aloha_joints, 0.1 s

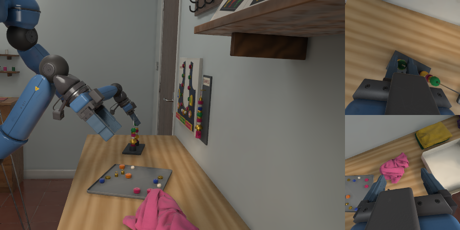R joints 3 10 138 2 -103 -1, 536 -230 316, 70 0 -71, 0 -100 0, 94. L joints 61 39 62 25 -75 -45, 477 756 150, 55 16 -82, 29 -96 1, 26. Torso joints 711. Camera 720 -1113 515, -2 99 -16, 100 3 5
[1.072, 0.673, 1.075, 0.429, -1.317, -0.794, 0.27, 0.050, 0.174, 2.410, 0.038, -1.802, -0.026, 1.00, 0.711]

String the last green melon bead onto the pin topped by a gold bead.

[1.070, 0.669, 1.050, 0.424, -1.286, -0.806, 0.42, 0.051, 0.173, 2.410, 0.038, -1.802, -0.026, 1.00, 0.711]
